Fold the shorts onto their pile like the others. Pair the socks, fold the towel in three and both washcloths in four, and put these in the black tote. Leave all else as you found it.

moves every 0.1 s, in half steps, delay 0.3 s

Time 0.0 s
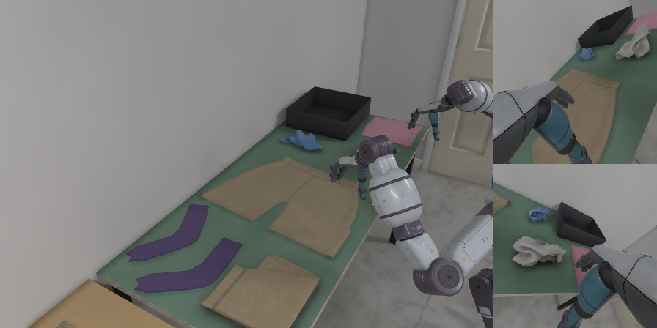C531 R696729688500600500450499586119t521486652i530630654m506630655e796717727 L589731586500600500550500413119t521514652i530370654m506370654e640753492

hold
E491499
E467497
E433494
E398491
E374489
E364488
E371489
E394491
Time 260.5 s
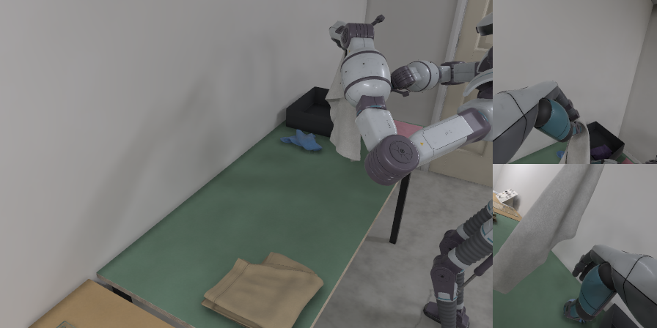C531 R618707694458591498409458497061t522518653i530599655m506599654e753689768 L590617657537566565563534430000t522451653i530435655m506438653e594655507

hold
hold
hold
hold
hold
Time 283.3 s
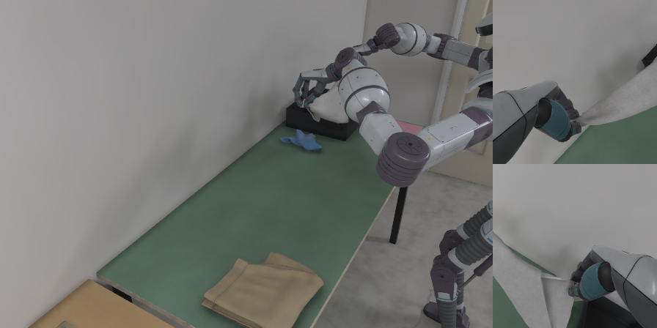C531 R603670715470595493411474538000t523552654i530570656m507563655e735657775 L548664631468595505569527432000t522450653i530435655m505440653e598650500

hold
L500500500
hold
hold
hold
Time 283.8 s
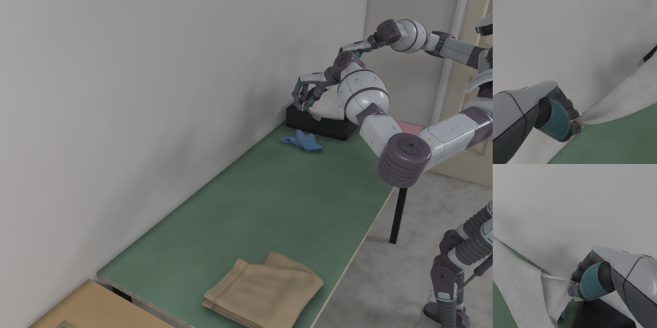C531 R603667715471596497411474538000t523552654i530570656m507563655e731654774 L547667630470595504571526434000t522450653i530435655m505440653e599650499

hold
hold
hold
hold
hold
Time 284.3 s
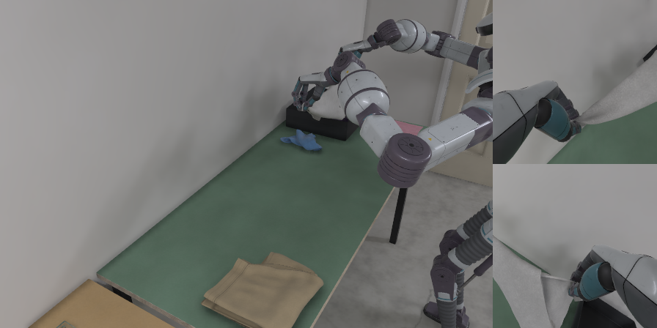C531 R603667715471596497411474538000t523552654i530570656m507563655e731654774 L547667630469595504570526434000t522450653i530435655m505440653e599650499

hold
hold
R500498500 L500502500502500499500
R502488499503498501500 L500510500504502495500
R501478497506498501500 L501522497508502490500
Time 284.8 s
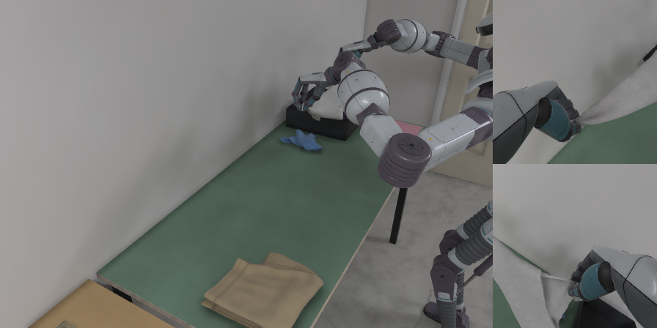C531 R603667715471596497411474538000t523552654i530570656m507563655e731654774 L547667630469595504570526434000t522450653i530435655m505440653e599650499

R500464493507496500500 L501536497512504485500
R500454488510496501500e484468498 L502550499515506478500
R498444487512496500500e479460497 L501560502517506475500
R495440484514494500500e473460496 L503564505520506472500
R493442483514494500500e470464494 L505566508522508471500
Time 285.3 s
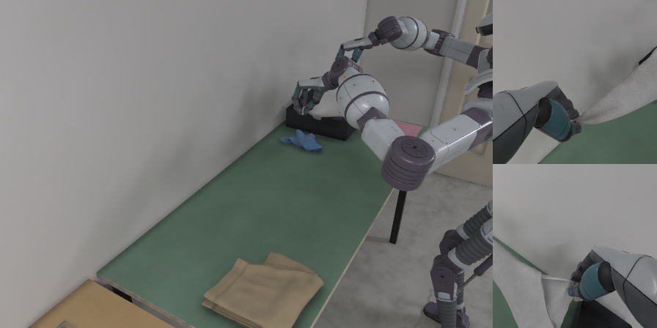C531 R603662714471596500411473536000t523552654i530570656m507563655e730652774 L548672630477597511571524434000t522451653i530435655m505440653e601651497

R491442482513494501500e467464490 L504564509522508469500
R489442479513496501500e467462490 L507562514522506469500
R486444475513496501500 L509562518522506469500
R484446472514496503500 L514562525524506470500
R481446467514494503500 L514560529524504470500
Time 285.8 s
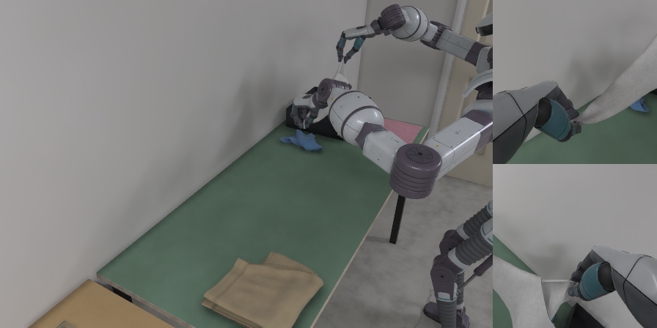C531 R602647711470595510409468528000t523552654i530570656m507563655e724643773 L550688633502596528572518433000t522451653i530435655m505440653e605654492

R479450464514494503500 L516558532522504469500
R478452462513496501500 L518552534521504470500
R476458463514496503500 L519548536522504471500
R476462460512496504500e460462479 L520542535524502470500
R475464459513496506500 L521540536522502469500e492532517
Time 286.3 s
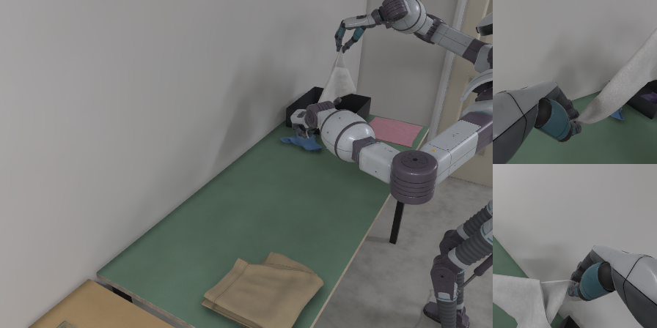C531 R597634703467592519409463520000t523552654i530570656m507563655e713634769 L555702640528585544573511432000t522451653i530435655m505440652e605659492

R474464457513496506500 L521538536521502470500e492532520
R474466453515494505500 L522534538522502471500
R471474452515494505500 L525536541522502471500
R472478454512496504500 L524530540520500472500
R473480458511496505500 L521524536520500475500
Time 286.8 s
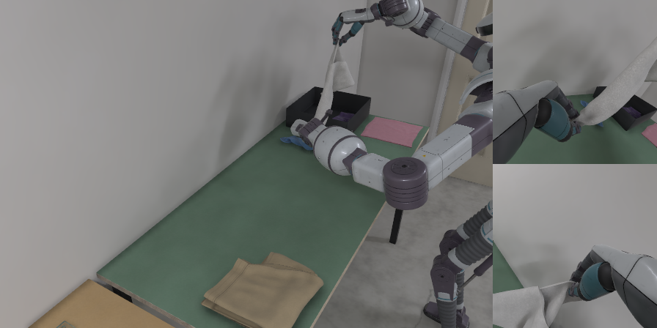C531 R591624694463589529410458513000t523552654i530570656m507563655e702625763 L561712650549566557573505432000t522451653i530436655m505440652e602667497

R480484465509496503500 L517516530516500480500
R485488474507498503500 L514512522512500485500
R493494486 L510506512
hold
L501500502
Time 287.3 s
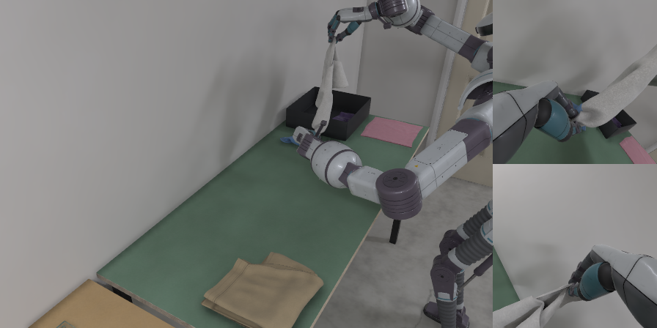C531 R584619683460584536411455505000t523552654i530570656m507563655e692619756 L567717659561545566573501432000t522451653i530436655m505440652e602680503

hold
hold
hold
hold
hold
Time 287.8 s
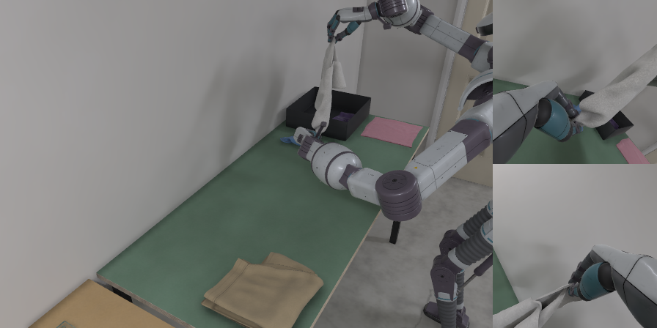C531 R584619682459584536411454505000t523552654i530570656m507563655e690618754 L568718660561543566573500432000t522451653i530436655m505440652e602683504

hold
hold
hold
hold
hold
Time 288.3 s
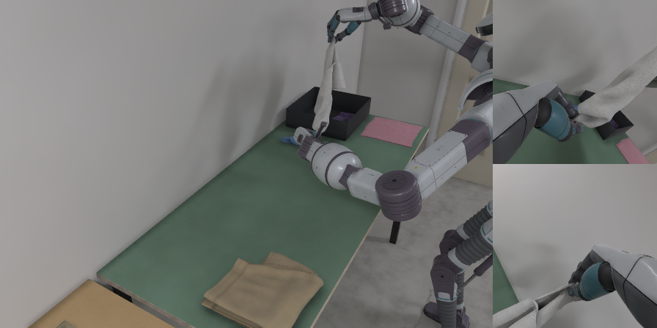C531 R583619682459584536411454505000t523552654i530570656m507563655e690618754 L568718660561543566573500432000t522451653i530436655m505440652e602683504

hold
Lt504465484i498526488m502507496
Lt502479491i499513494m501497499
Lt500508499i500486501m501485501
Lt499529501i499473500m500470503
